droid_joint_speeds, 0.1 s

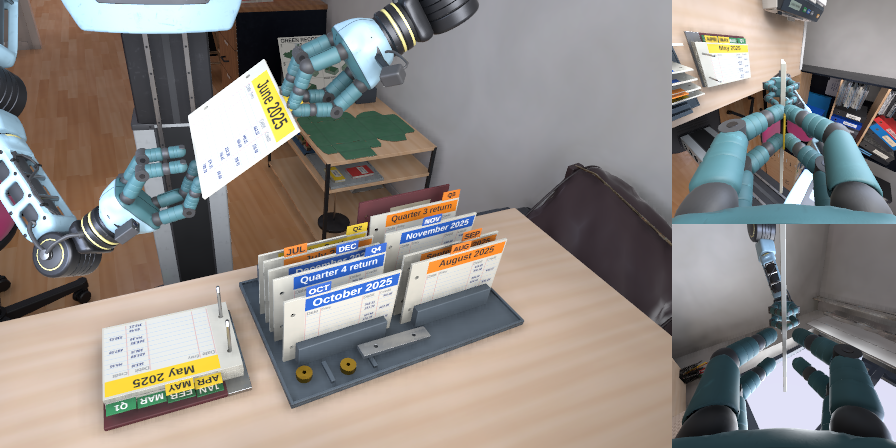R joints 43 11 -72 42 9 84 53, 494 38 1089, 1 81 58, 11 -58 81, 15, tips 19 -15 131, 19 16 131, -19 17 131, -19 -17 131. L joints 92 62 -93 86 -35 70 -71, 515 186 1194, 0 -83 -56, 12 -55 82, 0, tips 19 6 130, 19 -5 130, -19 -6 130, -19 5 131. Torso joints 833. Base. Camera 1111 73 1438, -77 23 -59, 25 97 6

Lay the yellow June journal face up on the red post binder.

[0.00, 0.01, 0.01, 0.12, 0.00, -0.11, -0.01, 0.96, 0.000, 0.015, 0.004, 0.000, -0.012, 0.000, 0.000, -0.010, 0.000, 0.000, 0.010, 0.000, 0.00, 0.00, 0.00, 0.00, 0.00, 0.00, 0.00, 1.00, 0.000, 0.000, 0.000, 0.000, 0.000, 0.000, 0.000, 0.000, 0.000, 0.000, 0.000, 0.000, 0.000, 0.000, 0.000, 0.00]
